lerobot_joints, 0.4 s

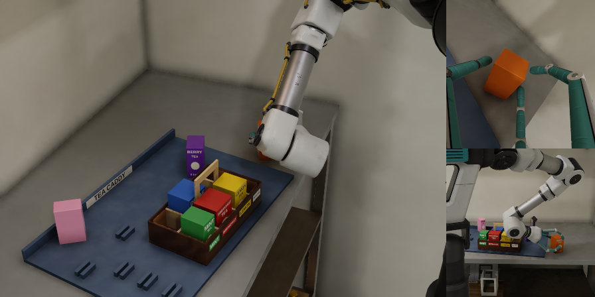R joints 43 75 -98 119 -164 113 64, 200 -602 65, 0 -91 -40, -100 -1 1, 65, tips 0 -65 200, 23 13 199, -23 13 200. Torso joints 453. Base. Camera 445 659 869, -7 -83 -55, -100 9 0
{"j1.pos": 42.7, "j2.pos": 75.3, "j3.pos": -97.7, "j4.pos": 119.3, "j5.pos": -163.6, "j6.pos": 113.1, "j7.pos": 63.8, "grip.pos": 37, "thumb_x.pos": 0.0, "thumb_y.pos": -64.6, "thumb_z.pos": 199.6, "index_x.pos": 22.6, "index_y.pos": 13.2, "index_z.pos": 199.4, "middle_x.pos": -22.9, "middle_y.pos": 13.4, "middle_z.pos": 199.6, "t1.pos": 452.5, "forward.pos": 0.0, "left.pos": 0.0, "turn_left.pos": 0.0}

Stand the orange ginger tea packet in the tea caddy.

{"j1.pos": 49.6, "j2.pos": 89.9, "j3.pos": -93.6, "j4.pos": 130.1, "j5.pos": -156.3, "j6.pos": 103.3, "j7.pos": 40.8, "grip.pos": 37, "thumb_x.pos": 0.0, "thumb_y.pos": -65.3, "thumb_z.pos": 198.9, "index_x.pos": 22.1, "index_y.pos": 12.9, "index_z.pos": 199.2, "middle_x.pos": -22.8, "middle_y.pos": 13.2, "middle_z.pos": 199.8, "t1.pos": 452.6, "forward.pos": 0.0, "left.pos": -0.1, "turn_left.pos": 0.0}
